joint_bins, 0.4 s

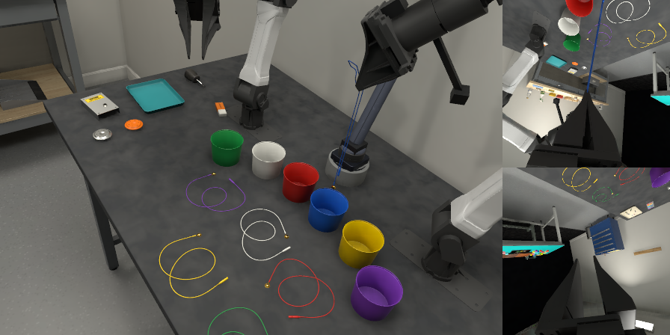R joints 12 -15 82 66 59 -22, 331 -167 329, 51 64 -57, -76 65 4, 22. L joints 61 -19 75 79 85 -2, 170 78 336, 27 -65 -71, 91 42 -3, 0. Camera 691 388 633, -52 -55 -65, -77 63 8

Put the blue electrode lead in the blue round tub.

128 128 128 128 128 128 75 131 128 163 126 129 129 0
